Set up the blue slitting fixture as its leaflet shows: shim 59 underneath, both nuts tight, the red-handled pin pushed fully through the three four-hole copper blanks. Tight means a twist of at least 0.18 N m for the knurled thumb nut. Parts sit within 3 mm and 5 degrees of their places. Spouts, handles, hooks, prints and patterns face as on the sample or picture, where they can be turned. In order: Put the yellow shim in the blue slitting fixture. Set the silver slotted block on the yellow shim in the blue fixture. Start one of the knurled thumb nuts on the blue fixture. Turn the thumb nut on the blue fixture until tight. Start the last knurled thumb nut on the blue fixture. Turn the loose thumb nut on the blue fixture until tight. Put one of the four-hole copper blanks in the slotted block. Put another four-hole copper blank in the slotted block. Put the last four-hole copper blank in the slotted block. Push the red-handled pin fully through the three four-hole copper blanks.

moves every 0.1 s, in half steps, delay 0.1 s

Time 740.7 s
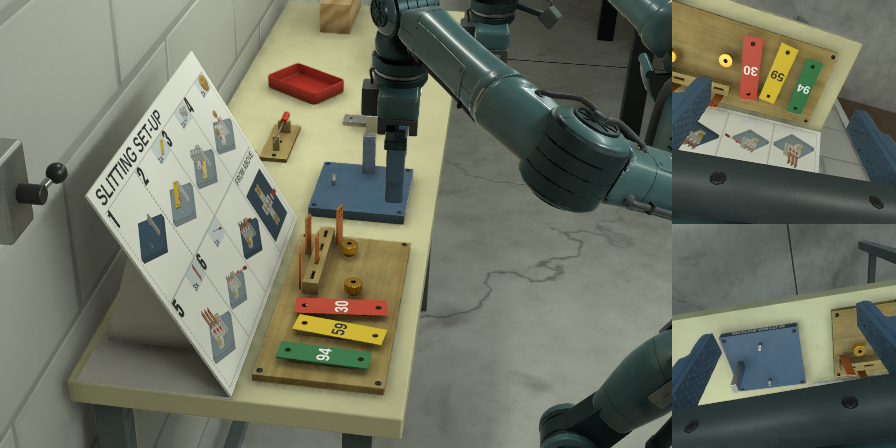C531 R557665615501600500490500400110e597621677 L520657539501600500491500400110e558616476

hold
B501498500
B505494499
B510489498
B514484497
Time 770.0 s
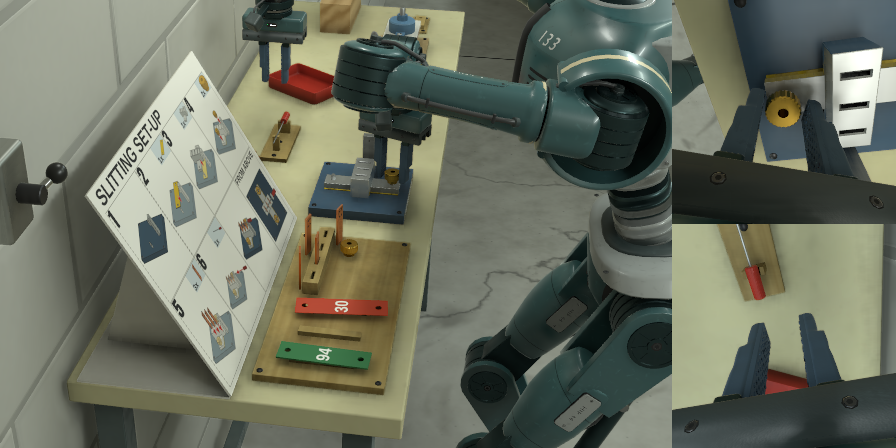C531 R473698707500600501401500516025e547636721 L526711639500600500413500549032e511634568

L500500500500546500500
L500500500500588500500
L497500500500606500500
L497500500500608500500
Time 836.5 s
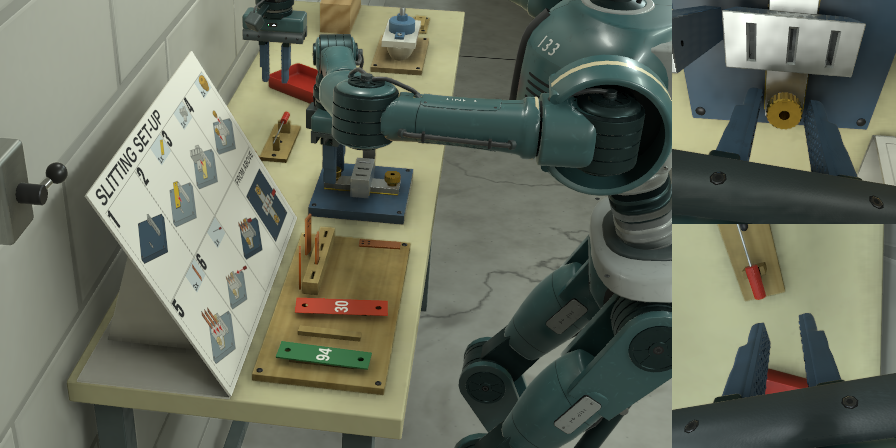C531 R473698707500600501401500516025e547638721 L502713642501600499470500405037e511648569

hold
hold
L499480499
L498456493500502500491
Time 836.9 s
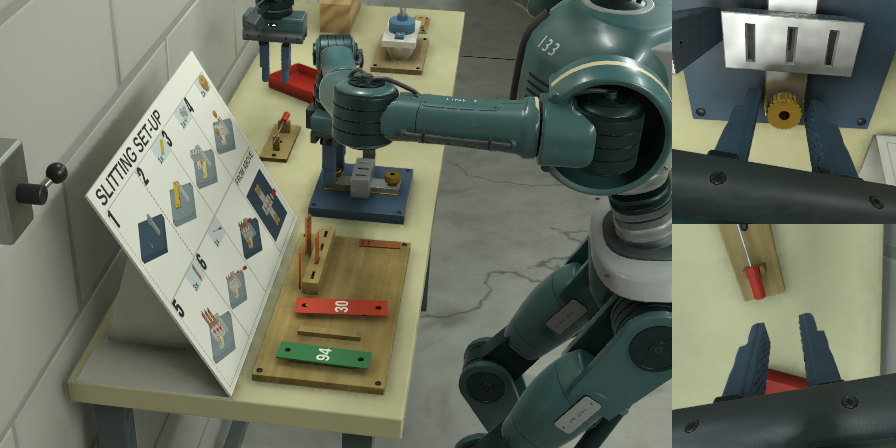C531 R473698707500600501401500516025e547638721 L502711642501600499470500405037e511647569

L497436469
L492428439501502501500
L488440405
L485458380500504500500
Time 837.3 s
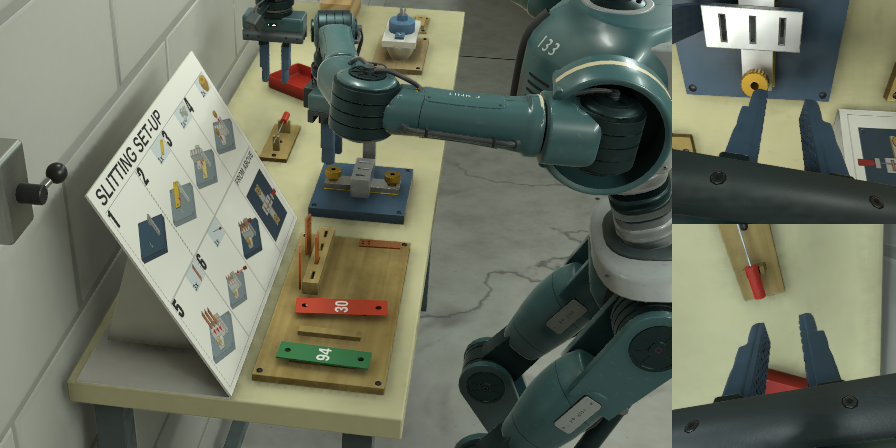C531 R473698707500600500401500516025e547638721 L499696626500600500468500405028e510640555

L483478370
L482494369499504499500
L484506379
L487514396500502500500e532506412
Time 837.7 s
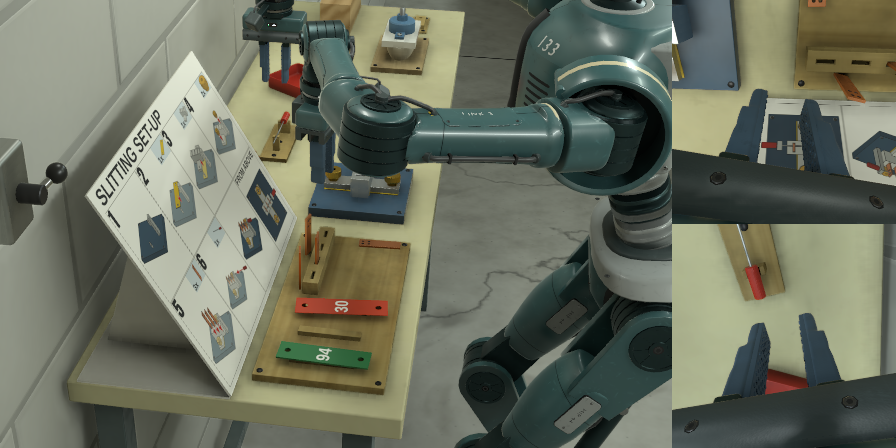C531 R473698707500600500401500516025e547638721 L496695602500600500465500406028e515640529

L490520427499502501500e527502437
L494520458e516504466
L497512480e505508489
L500504494499500499500e501504496
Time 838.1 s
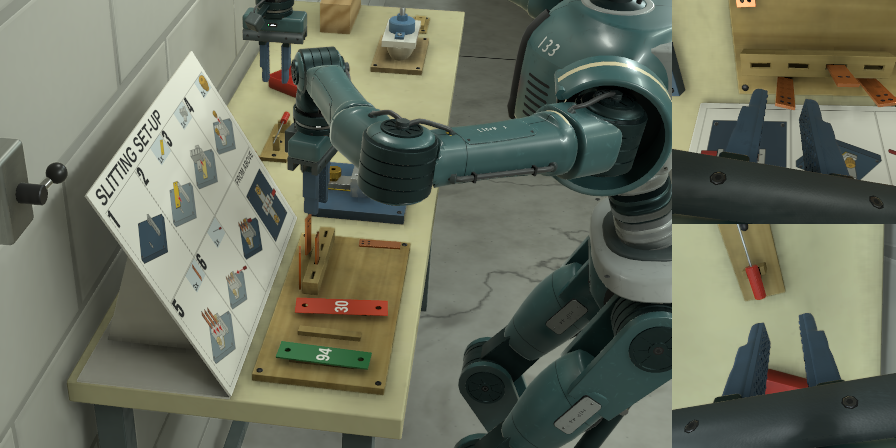C531 R473698707500600500401500516025e547638721 L495698590500600500465500406028e519641519

hold
hold
Re500492500 L492510503500502500500e494494506
L486520503500504500500
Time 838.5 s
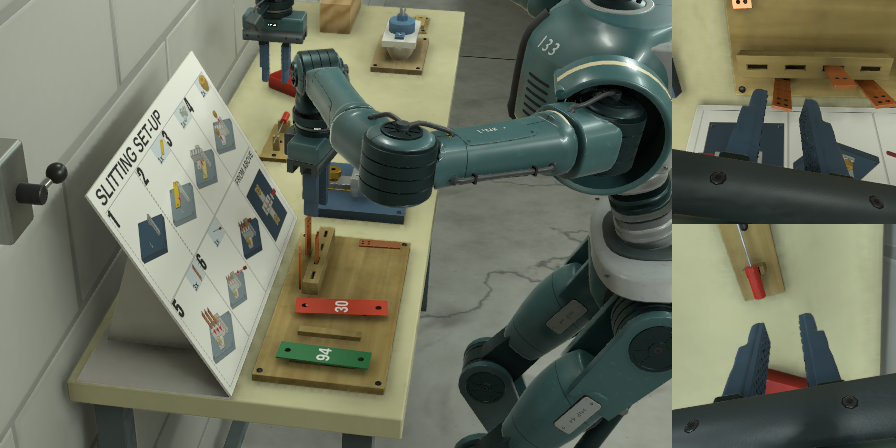C531 R473698707500600501401500516025e547637721 L494699591500600500464500407028e519640520

L489530503
L493532502
L496528501
L497524503
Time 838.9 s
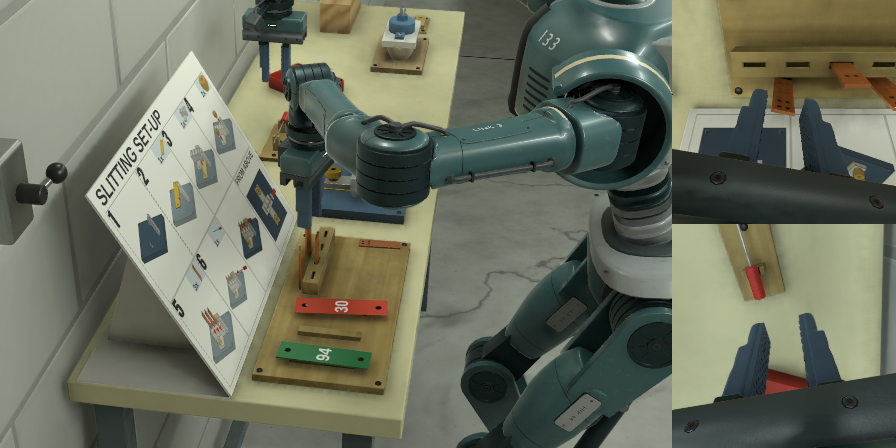C531 R473698707500600501401500516025e547637721 L492706591500600500463500407028e518643521

L499514501
hold
hold
hold
L500500500500500500486
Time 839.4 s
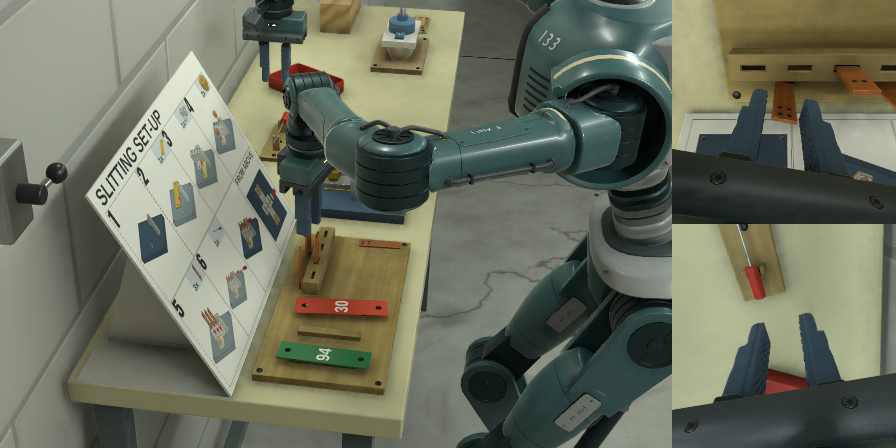C531 R473698707500600501401500516025e547637721 L492707591500600500463500407028e518644521

hold
hold
hold
hold
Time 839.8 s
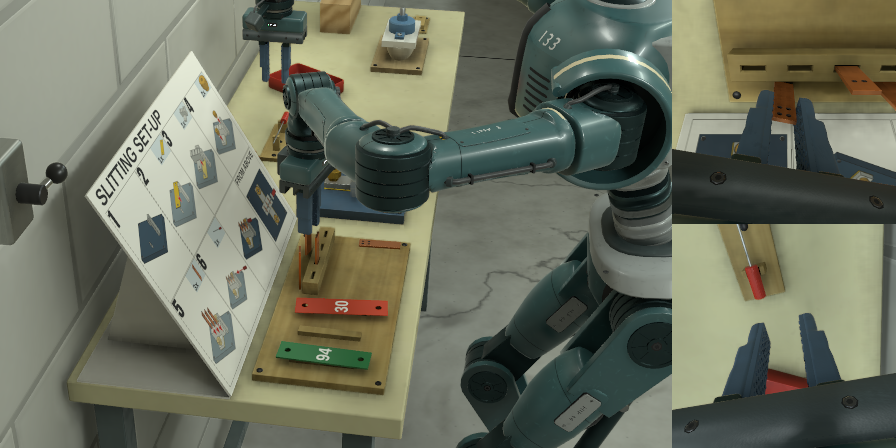C531 R473698707500600501401500516025e547637721 L492707591500600500463500407018e518644521

hold
L500482500
L500462500500498500500
L501450504500488500500
L504446513500474500500
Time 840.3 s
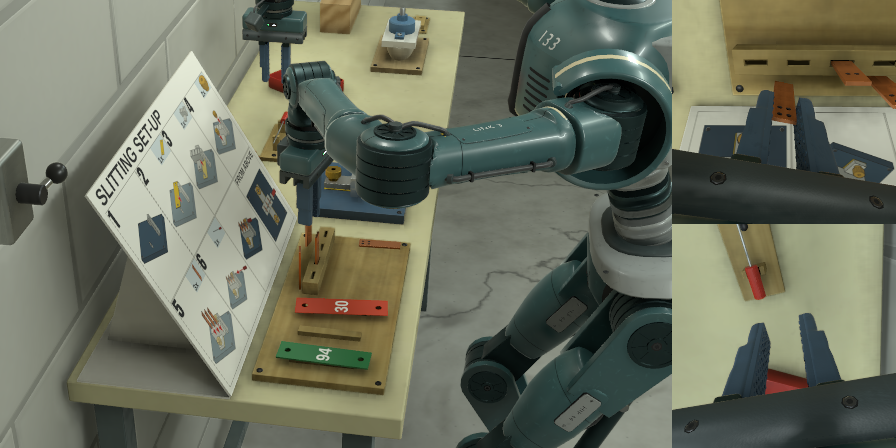C531 R473698707500600501401500516025e547637721 L492701592500600500467500406018e518641521

L516446535500450500500
L527450559501428499500
L535464579501416499500
L538478590500412500500e479470577
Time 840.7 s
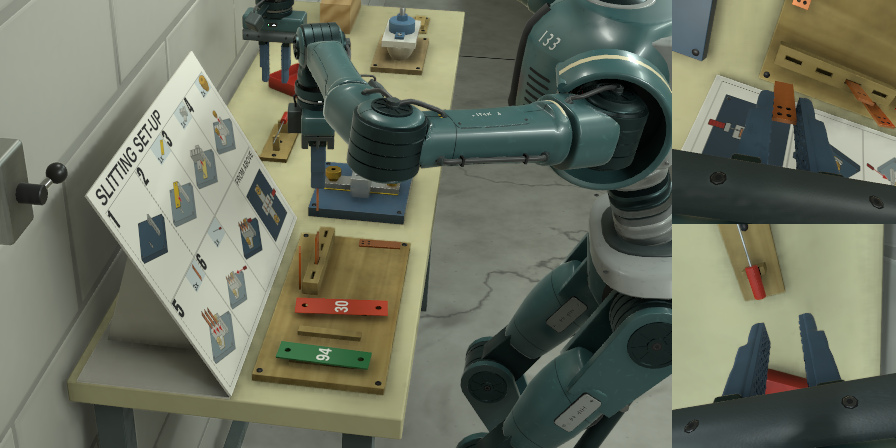C531 R473698707500600501401500516025e547637721 L498690603501600500515500401018e515636530

L541490595500410500500
L543498597501408499500
L541504595501408499500
L539510593501410499500
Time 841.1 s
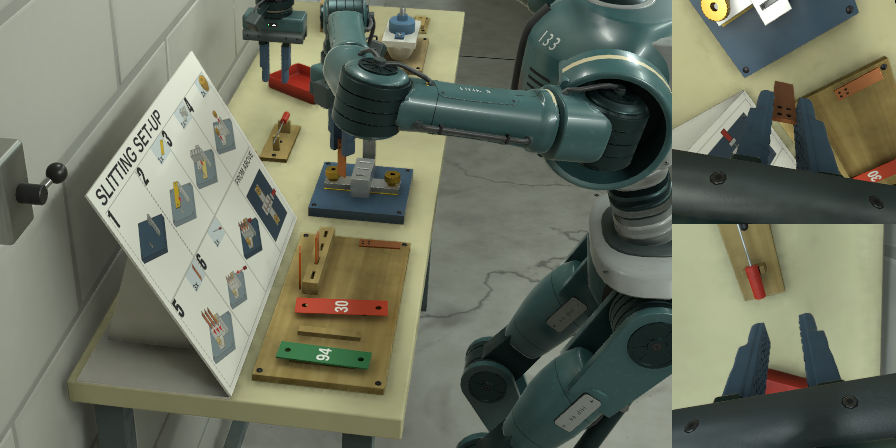C531 R473698707500600501401500516025e547637721 L508690627501600499580499440018e511631550

L535516581501420499500
L531518566501434501500
L521518545501452501500
L510516527501468499500
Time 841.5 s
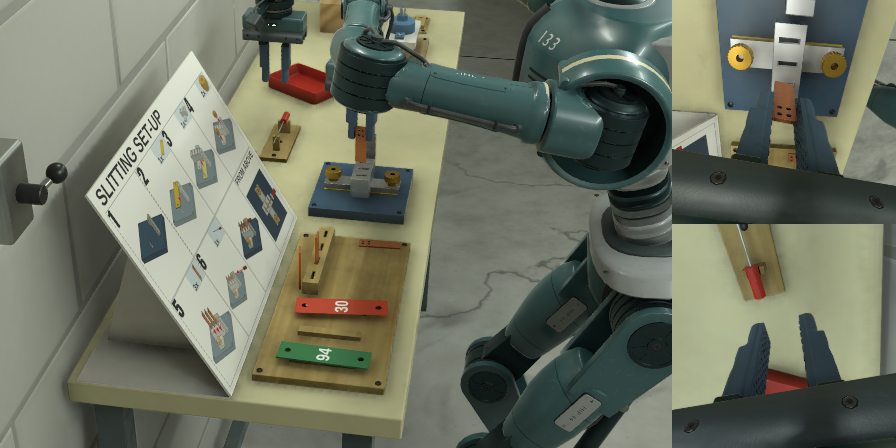C531 R473698707500600501401500516025e547637721 L513693639501600500598499478018e511632564

L503510511501484499500
hold
hold
hold
L500504500499500501500
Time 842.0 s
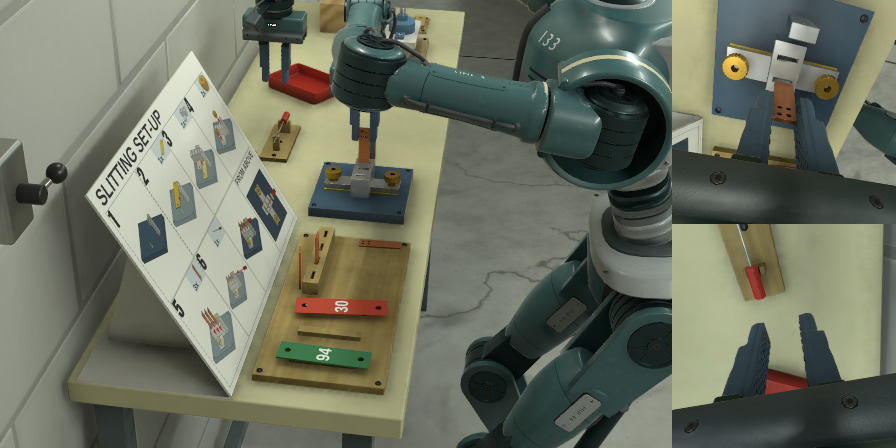C531 R473698707500600501401500516025e547637721 L514694641501600501599499485018e511632566

L499510499497500503500
L500512500
L501510499
L501510499
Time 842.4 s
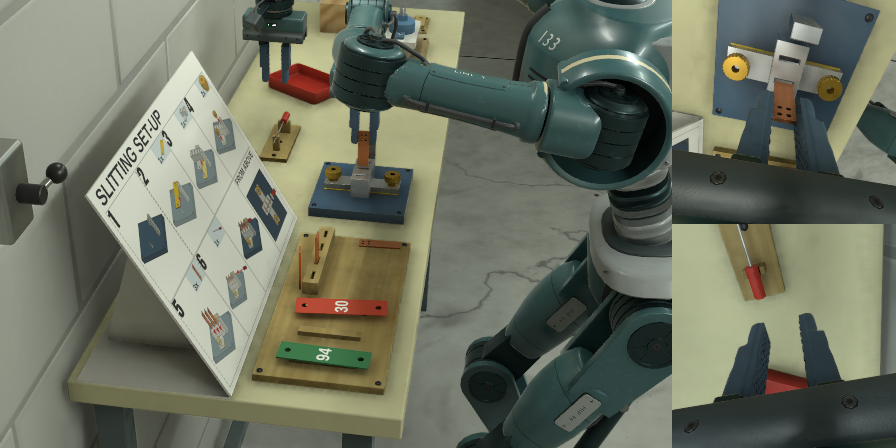C531 R473698707500600501401500516025e547637721 L514697641500600499599500485018e511633566

L500512500
L500512500
L500512500
L500512500
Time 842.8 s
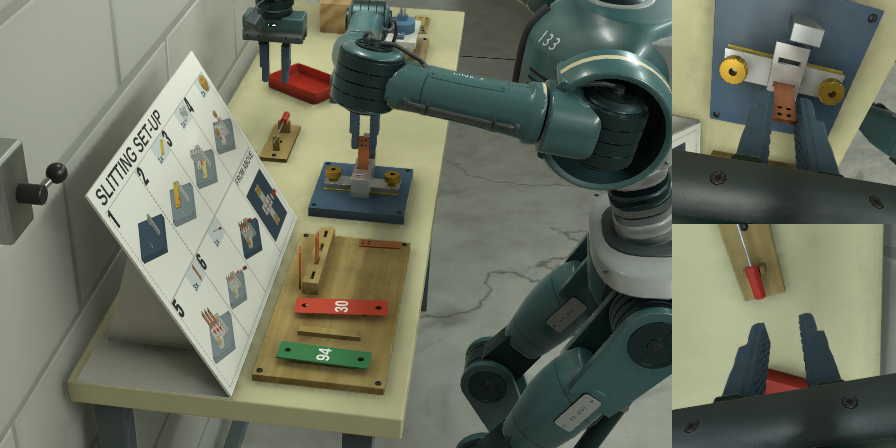C531 R473698707500600501401500516025e547637721 L514699641500600499599500485018e511634566

L500510500
L500510500
L500510500
L500510500
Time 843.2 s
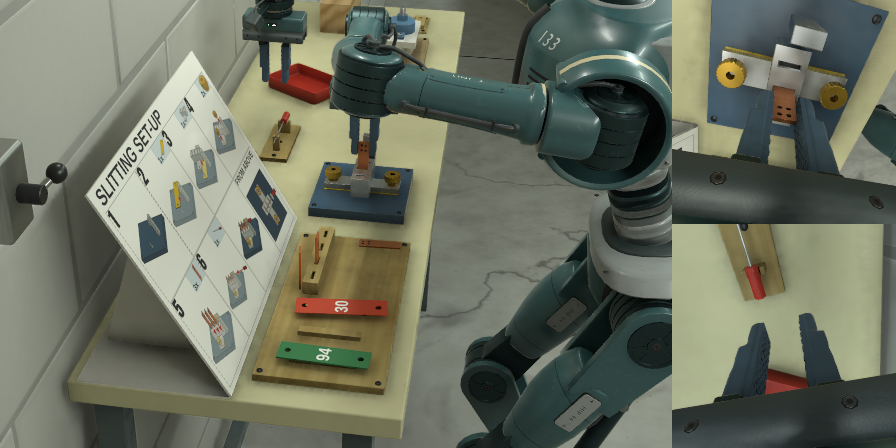C531 R473698707500600501401500516025e547637721 L514701640500600499599500485018e511636567

L501512501
L501512501
L500512500
L500510500
